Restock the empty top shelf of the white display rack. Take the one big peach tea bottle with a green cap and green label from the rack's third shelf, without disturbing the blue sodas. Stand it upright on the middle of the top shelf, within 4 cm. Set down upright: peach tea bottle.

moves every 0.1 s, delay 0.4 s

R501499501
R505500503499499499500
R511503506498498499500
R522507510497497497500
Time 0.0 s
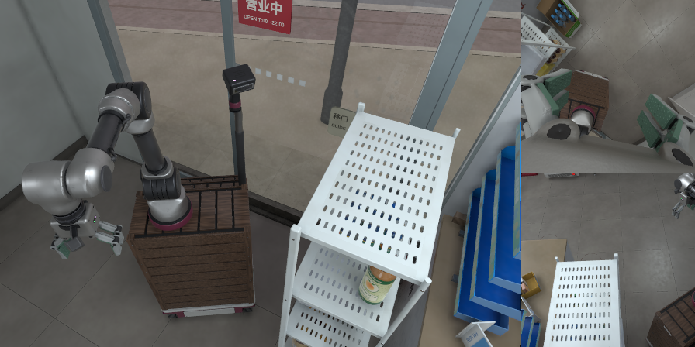C547 R395686361500600499400500491112

R532511512496495495500
R541514514494493494500
R548517516492492492500
R551518518492492491500
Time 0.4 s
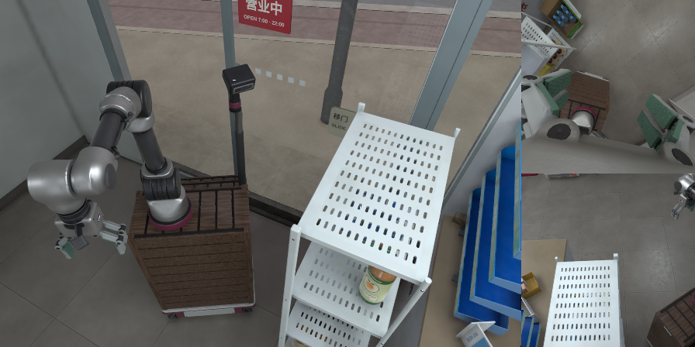C547 R398687362501600497401501489111

R551517519492492490500
R551517520492492490500
R550518522491492491500
R549518523492492491500
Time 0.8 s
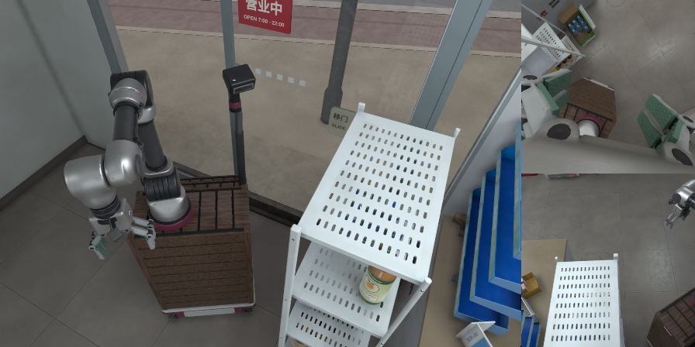C547 R419695369513598488403510477112

R549518523492492491500
R549519523492492490500
R549519523492492490500
R549519523492492491500
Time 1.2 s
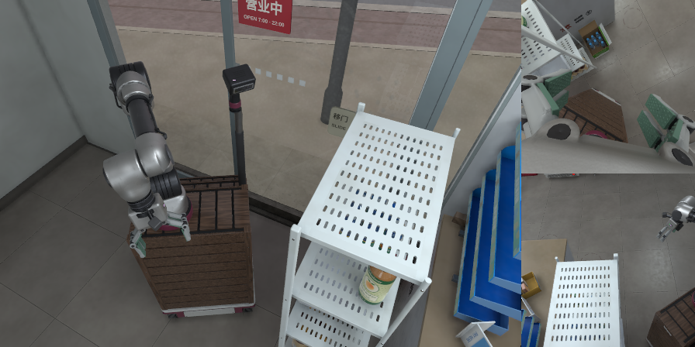C547 R437702377525595481407517466111

R549519522492491491500
R550518522492491491500
R550518521492491490500
R551518521493491490500
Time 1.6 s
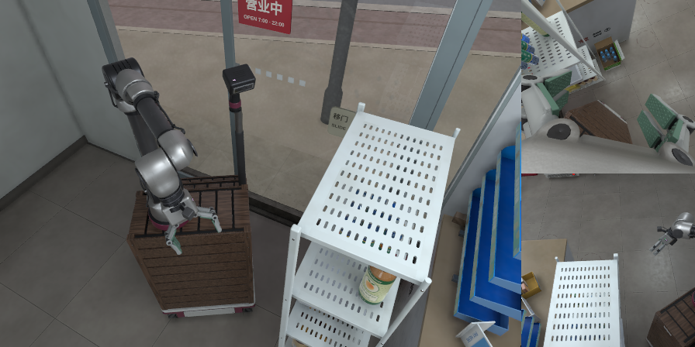C547 R459711387540588474415525453111

R551516520493491491500
R552515520493491491500
R552515521493492491500
R552515520492492490500
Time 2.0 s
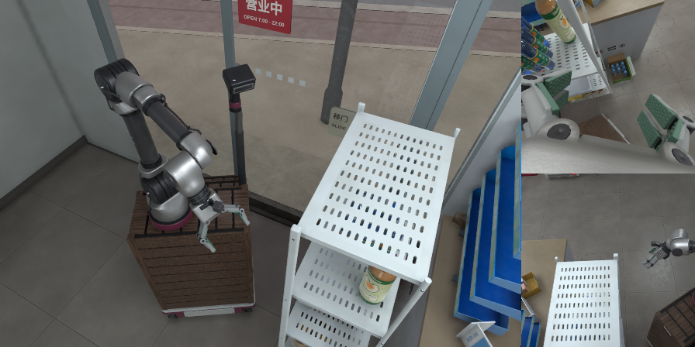C547 R480719395554579471425529440112

R552515520492492491500
R546514518493493492500
R539511516494494493500
R532509513495495493500
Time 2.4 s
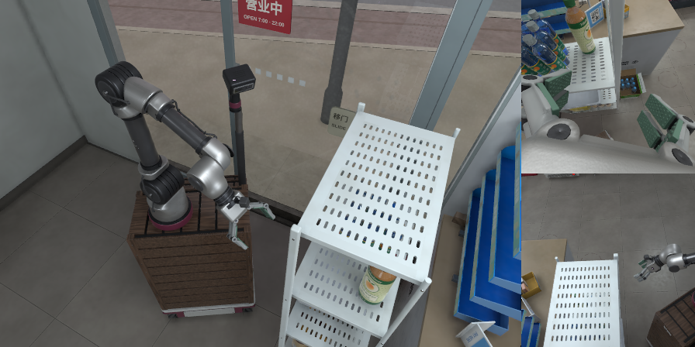C547 R501726403566569470436530429111

R532510512494496494500
R537513510492496493500
R543516508490496492500
R543517503488496492500
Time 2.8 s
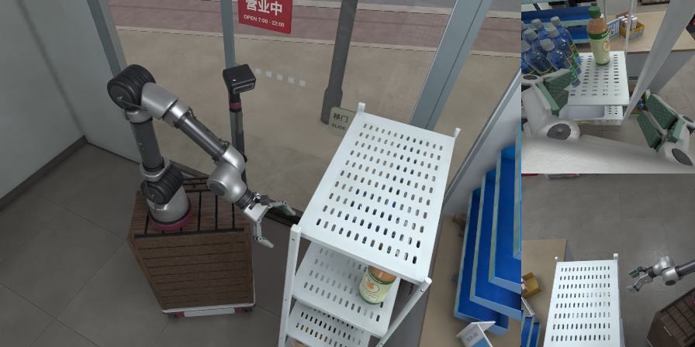C547 R516732408574560471445530422111

R541518496487497491500
R537518488487498491500
R535518482487498491500
R534517475486498490500
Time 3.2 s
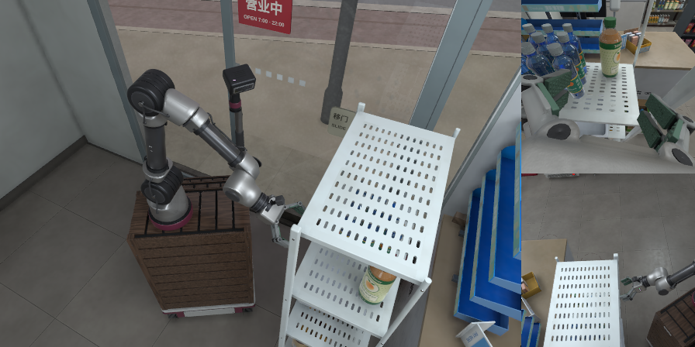C547 R532738412581549468452525416111

R534518470485499489500
R534519468486498488500
R534519470487497489500
R531516476490496490500
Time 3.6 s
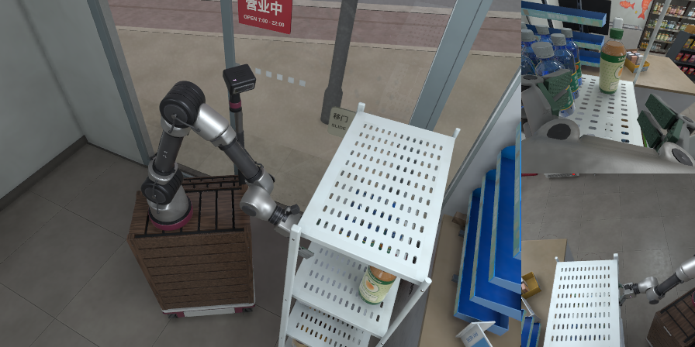C547 R547746406587533463457515411111

R527513484492495492500
R522509491495495493500
R519506496496495495500
R514504499498496496500
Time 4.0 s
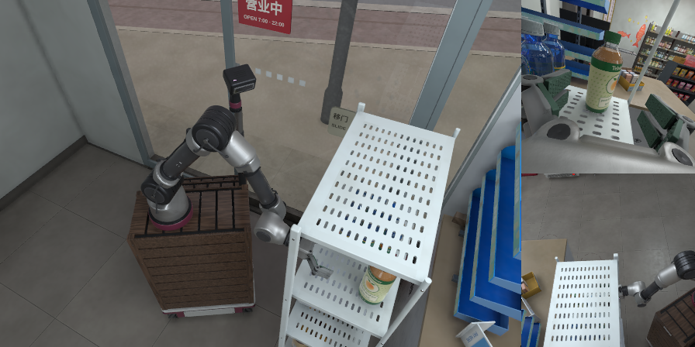C547 R562754393592513462461504408111

R510502500499497497500
R506501501
R504499501499499499500
hold
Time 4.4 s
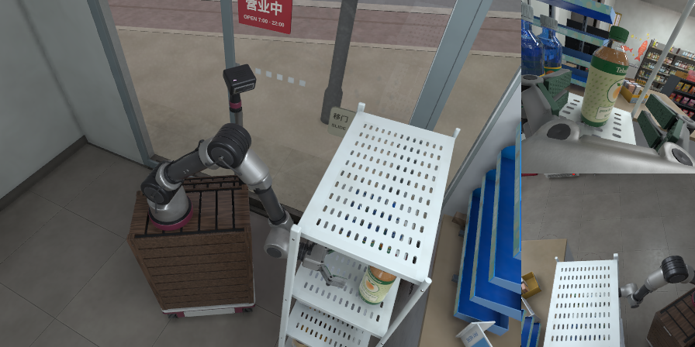C547 R571758390595502468468500405112

hold
hold
hold
hold
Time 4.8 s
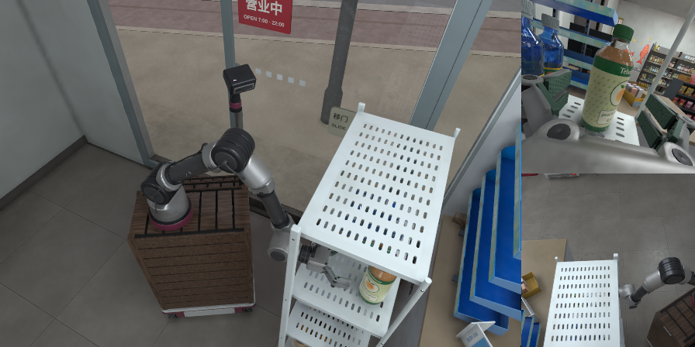C547 R574760390595500470470500405112

R499497501
R498496502
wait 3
R506498498
R513498495
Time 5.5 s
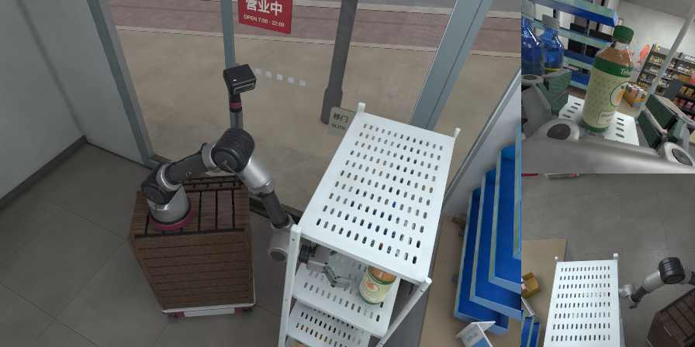C547 R574759390595500470470500405112

R522499491
R527499489
R531499488
R530498489
R526498492
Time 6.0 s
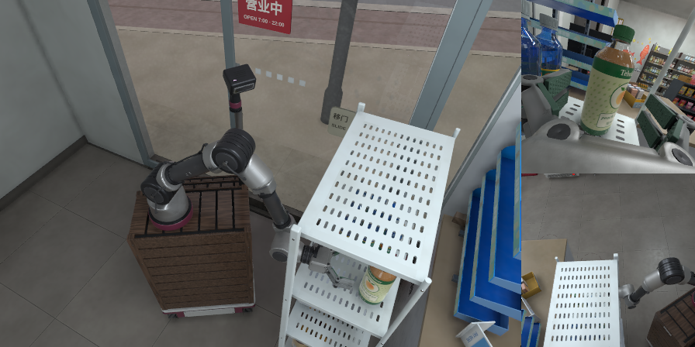C547 R576759389595500470470500405111

R521497494
R516497496
R512498496
R507498498
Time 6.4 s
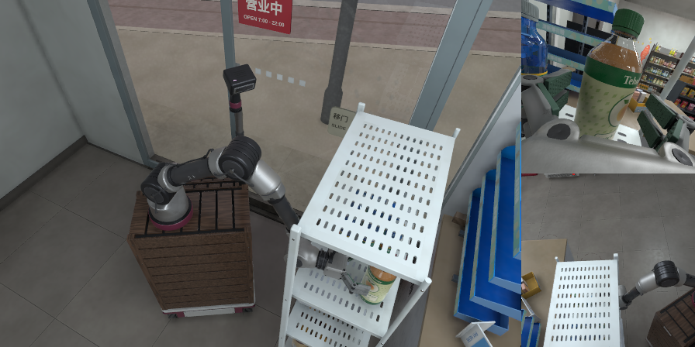C547 R589759384595500470470500405111

hold
hold
R498498501500500500460
R498498501500500500460
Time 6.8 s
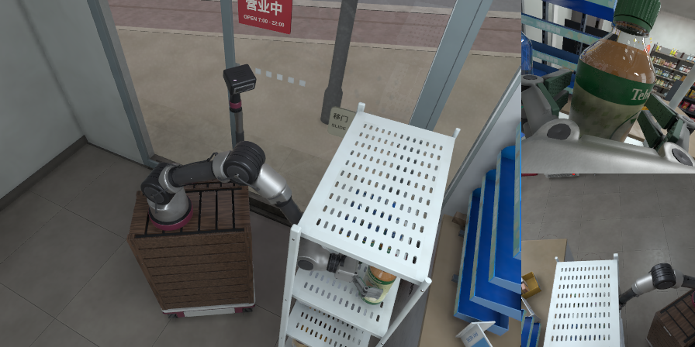C547 R597759382595500470470500405112

R499498501500500500460
R499498501
R499498501500500500460
R499498501500500500478
hold
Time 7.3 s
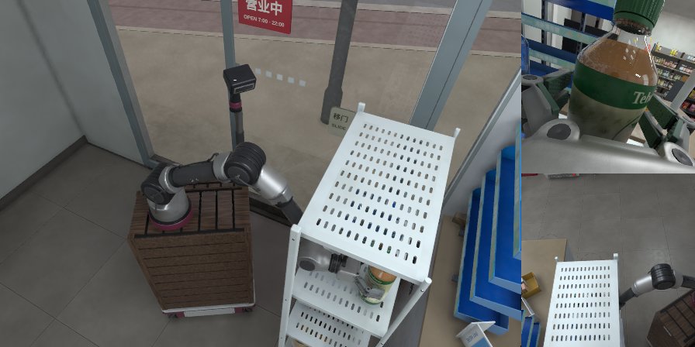C547 R597759382595500470470500405111

hold
hold
R499495500
R499491500
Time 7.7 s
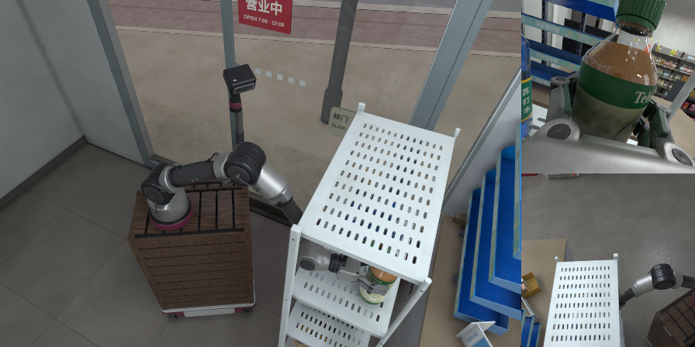C547 R597759382595500470470500405076

R499484500
R499477501
R499476502
R499478501
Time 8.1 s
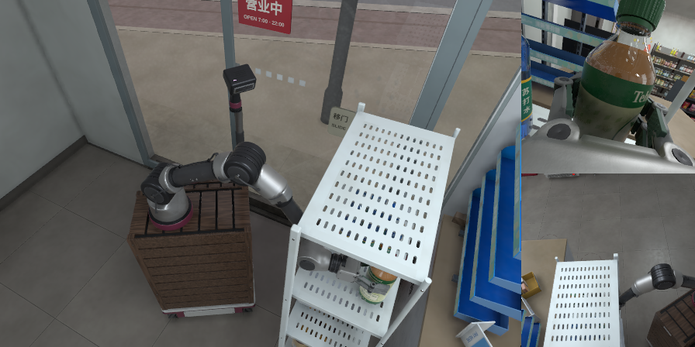C547 R597759382595500470470500405073

R499484501
hold
R499496501
hold
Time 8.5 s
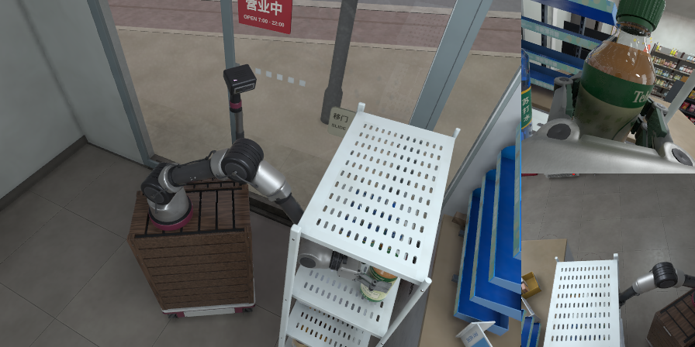C547 R597754382595501470470500405073

hold
hold
R491495503501500502500
R481495505502501503500
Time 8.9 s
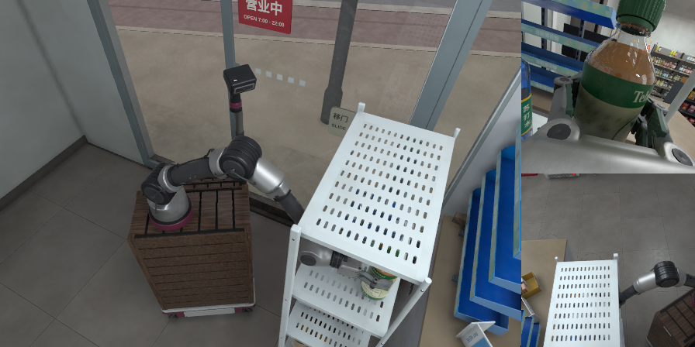C547 R597751382595500470470500405073

R468492506502504502500
R459491507501507500500
R451489511499510499500
R447489514497512498500
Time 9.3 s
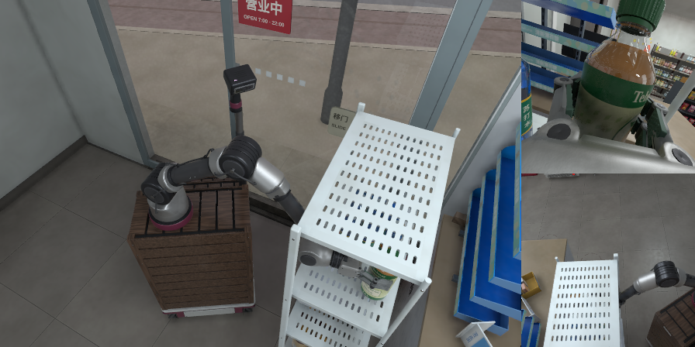C547 R597751382595501470470500405073

R446492519497512497500
R446494522497511497500
R448495527498510499500
R451495530499508500500
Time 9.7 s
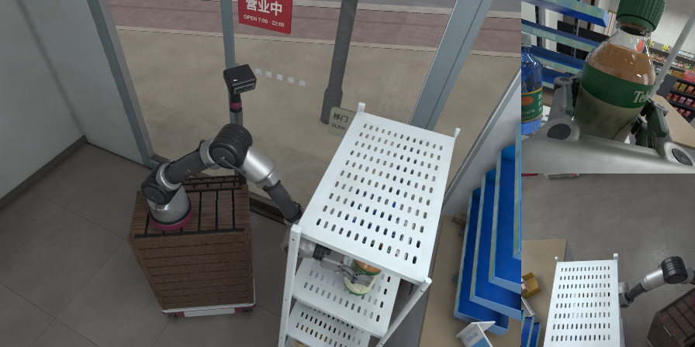C547 R581748384592503462462501408073

R454493535500506500500
R456491538500504500500
R460487541501502500500
R464483542502500500500
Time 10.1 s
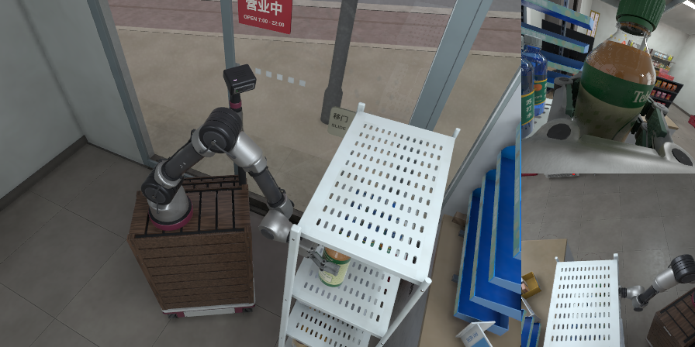C547 R556747394584499446446499416073

R468475543
R472468542501499500500
R478461538
R483454534500500499500
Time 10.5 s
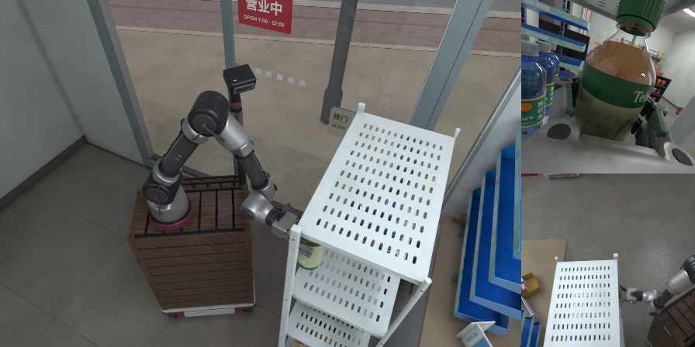C547 R540744407581500442442499419073

R487448529498501499500
R491445525498502499500
R494444520498502499500
R496444517499502499500
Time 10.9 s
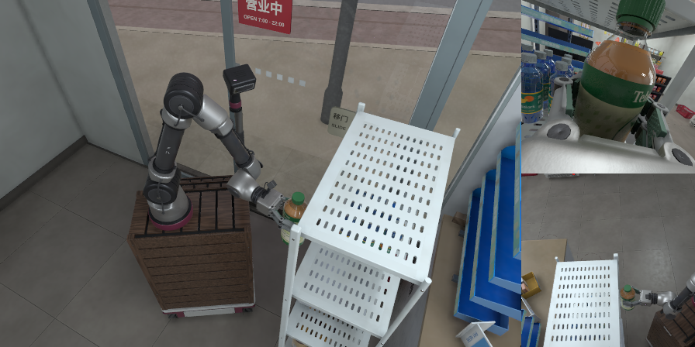C547 R527731425582502442442501418073

R498444515499502499500
R500445514500501500500
R502444513
R503442512
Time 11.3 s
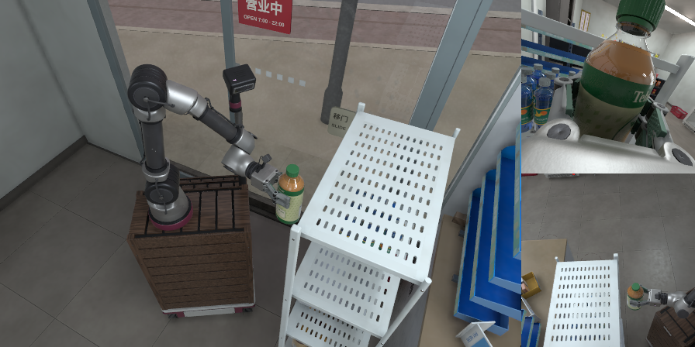C547 R524713434580501440440500420073

R506441511500498500500
R510441510500497500500
R516441508499496499500
R522444506499495498500
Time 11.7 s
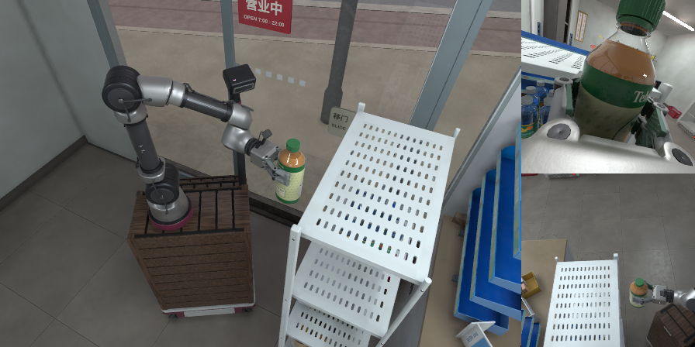C547 R523691439578501438438499422073

R530449503499494498500
R538455500499494498500
R545464496499494498500
R550474493499494498500
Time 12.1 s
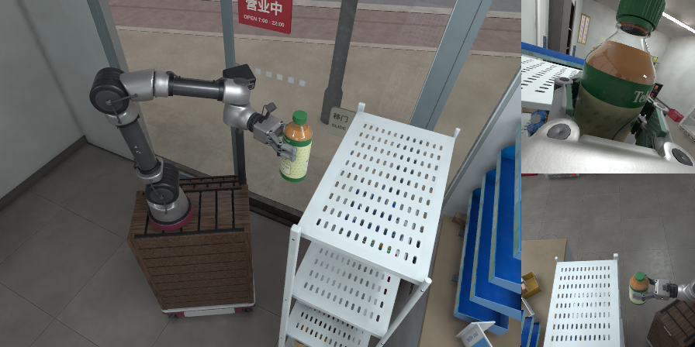C547 R528666443581502441441499419073

R553485491500494498500
R555493489500495499500
R555500487500496500500
R554505486501496500500
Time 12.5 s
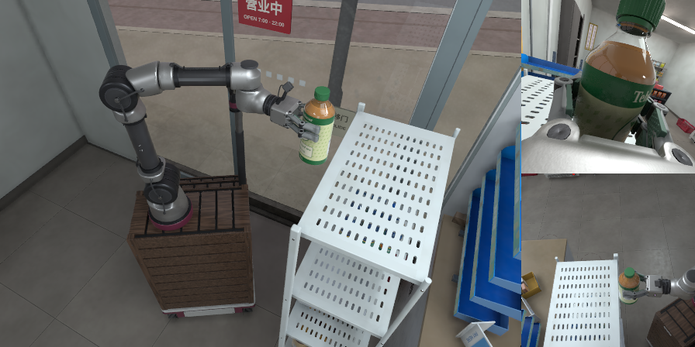C547 R542651442585500447447500415073

R552509487501497500500
R549512487500498500500
R543515489500499501500
R536517490
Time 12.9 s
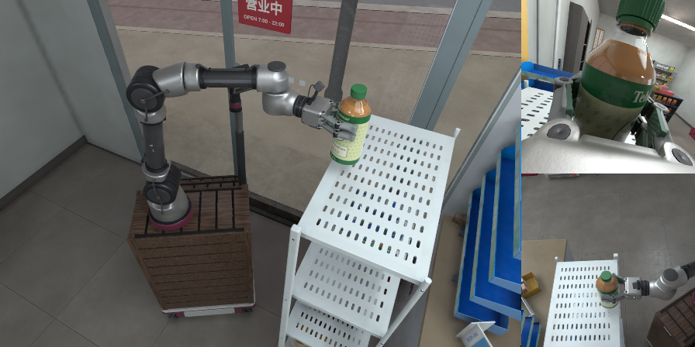C547 R565647437588499453453501412073

R524518494499500501500
R515519498499501501500
R506515501
R502510502
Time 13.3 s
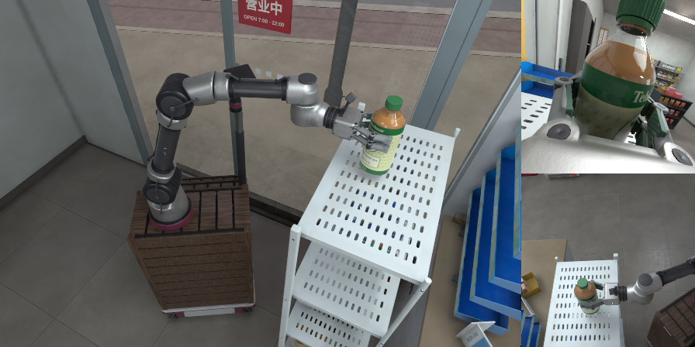C547 R586653432589499455455501411073

R499504501
R498502501
hold
hold
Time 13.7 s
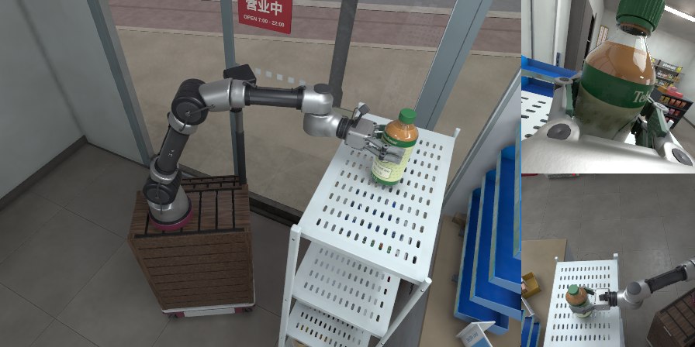C547 R595661430589500454454500411073

hold
hold
hold
R498500502500500500538
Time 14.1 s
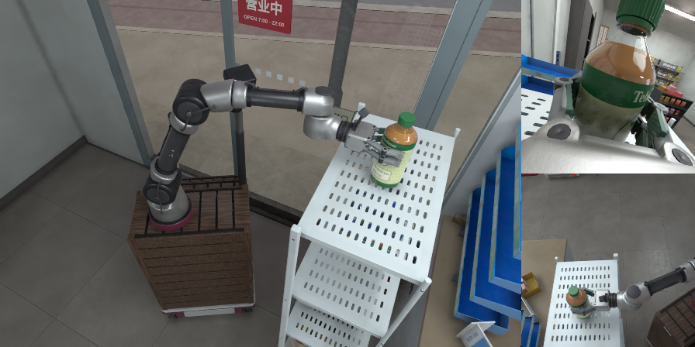C547 R595663430589500454454500411073

R498501502
hold
hold
R499500501
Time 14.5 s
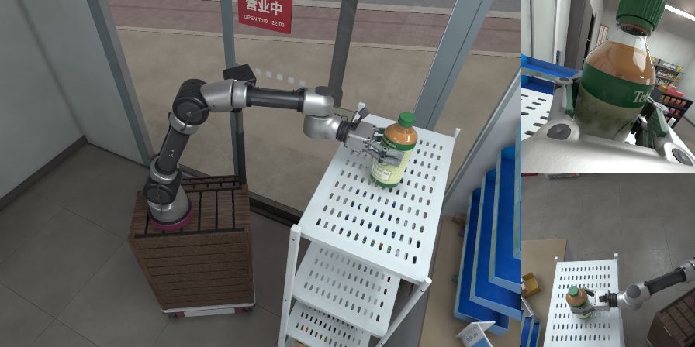C547 R595663430589500454454500411073

R498499501
R493497504
R486495508
R476493514
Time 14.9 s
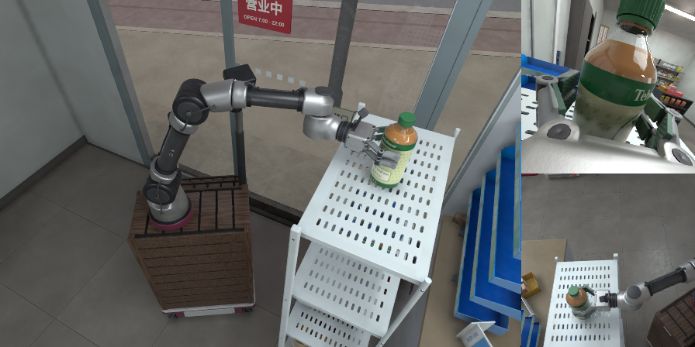C547 R594663430589500454454500411107

R469491517
R465489520
R465487519
R468485518
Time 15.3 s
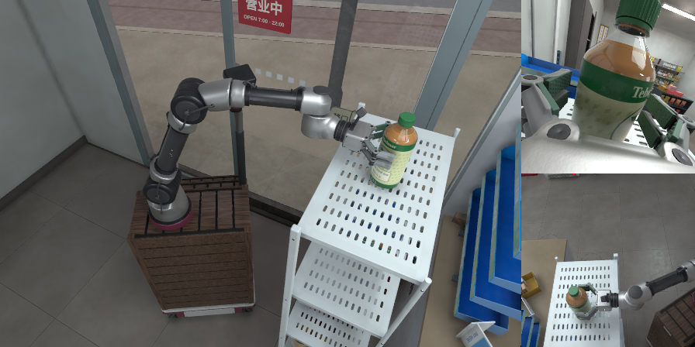C547 R592663431589500454454500411111

R473485515
R479487512
R483488510
R487490508
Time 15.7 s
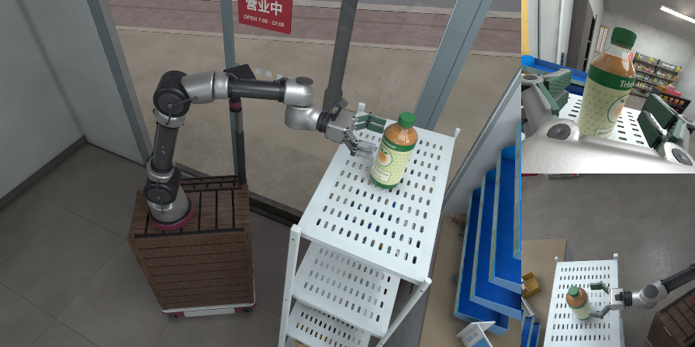C547 R579659438589500454454500411111

R490492506
R493494504
R496496503
R498497503
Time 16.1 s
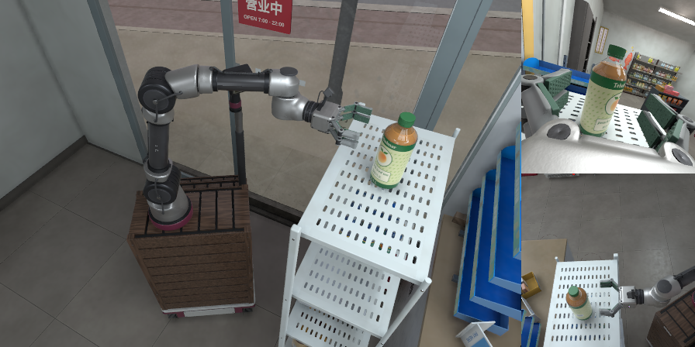C547 R570654442589500454454500411111

R499498502
hold
hold
hold
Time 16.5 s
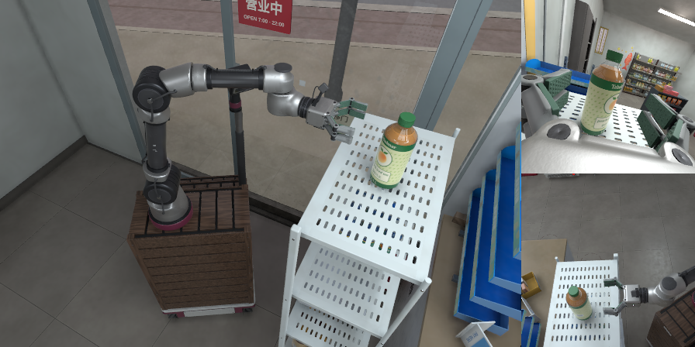C547 R567652444589500454454500411111

hold
hold
hold
hold
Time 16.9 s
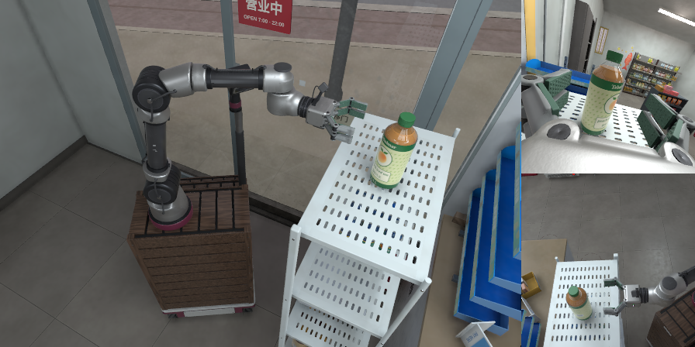C547 R567652444589500454454500411111

hold
hold
hold
hold
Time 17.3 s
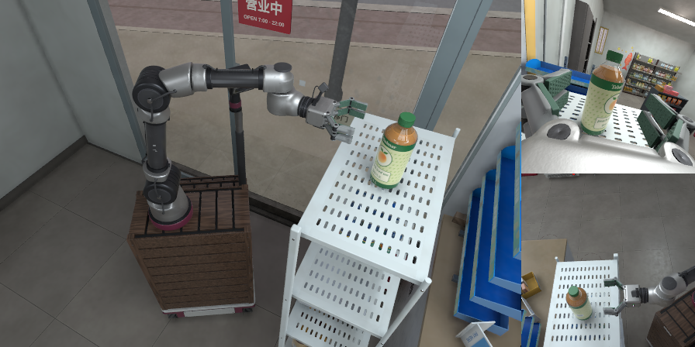C547 R567652444589500454454500411111

done
